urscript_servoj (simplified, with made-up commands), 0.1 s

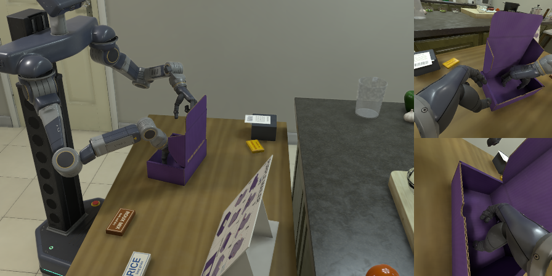R joints 30 50 -71 84 56 -65 -16, 521 -28 17, 2 -1 -100, 54 84 0, 57, tips 15 10 125, 24 82 125, 6 81 125, -10 40 67, -21 39 59. L joints 74 50 -77 111 71 -62 37, 475 154 140, -1 -67 -74, -100 2 0, 36, tips 15 -21 124, 24 -73 125, 7 -73 126, -10 -41 66, -21 -39 59. Torso joints 492. Base. Camera 1214 -1364 1008, -33 80 -50, 92 38 0
right: servoj([0.5256, 0.8734, -1.2359, 1.4723, 0.9769, -1.1299, -0.2805])
right: rq_move(104)
right: set_thumb([0.015, 0.010, 0.125])
right: set_index([0.024, 0.082, 0.125])
right: set_middle([0.006, 0.081, 0.125])
right: set_ring([-0.010, 0.040, 0.067])
right: set_little([-0.021, 0.039, 0.059])
left: servoj([1.2865, 0.8750, -1.3450, 1.9333, 1.2320, -1.0745, 0.6491])
left: rq_move(158)
left: set_thumb([0.015, -0.021, 0.124])
left: set_index([0.024, -0.073, 0.125])
left: set_middle([0.007, -0.073, 0.126])
left: set_ring([-0.010, -0.041, 0.066])
left: set_little([-0.021, -0.039, 0.059])
set_torso([0.492])
set_base([0.000, 0.000, 0.0000])

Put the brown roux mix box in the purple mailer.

right: servoj([0.5295, 0.8734, -1.2412, 1.4773, 0.9772, -1.1457, -0.2795])
right: rq_move(141)
right: set_thumb([0.016, 0.023, 0.124])
right: set_index([0.023, 0.077, 0.125])
right: set_middle([0.006, 0.076, 0.124])
right: set_ring([-0.010, 0.040, 0.064])
right: set_little([-0.020, 0.039, 0.056])
left: servoj([1.2737, 0.9080, -1.3497, 1.9174, 1.2103, -1.0605, 0.6793])
left: rq_move(112)
left: set_thumb([0.015, -0.008, 0.124])
left: set_index([0.024, -0.086, 0.125])
left: set_middle([0.007, -0.085, 0.126])
set_torso([0.490])
set_base([0.000, 0.000, 0.0002])
